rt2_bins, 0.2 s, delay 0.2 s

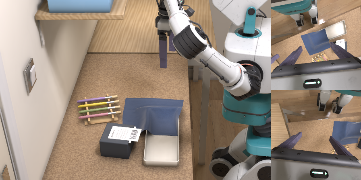R 397 -191 251, 0 0 -100, 0 100 0, 128. L 351 125 303, 0 0 -100, 0 100 0, 128. Base. Camera -27 1608 1133, 28 -79 -54, -95 -31 -4

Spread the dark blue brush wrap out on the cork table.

0 129 129 128 128 128 128 0 128 129 129 128 128 128 0 128 128 128
